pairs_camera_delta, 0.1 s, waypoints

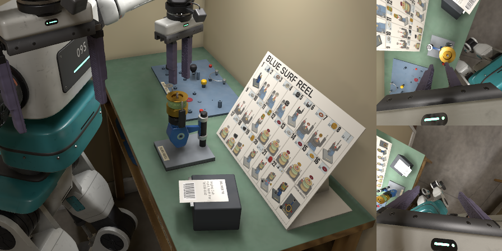R -204 -27 660, -1 82 57, -78 35 -52, 128. L -24 -135 1118, -1 83 56, -72 38 -58, 37. Base. Camera 757, 1 -83 -56

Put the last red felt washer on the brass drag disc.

R: position x=+0 y=+0 z=+1 rotation rx=-0.2 ry=-0.2 rz=+0.0 | L: position x=+4 y=-16 z=+46 rotation rx=+0.2 ry=+0.3 rz=+0.3 grip=+5 | base forward=+0 left=+0 turn_left=+0.0
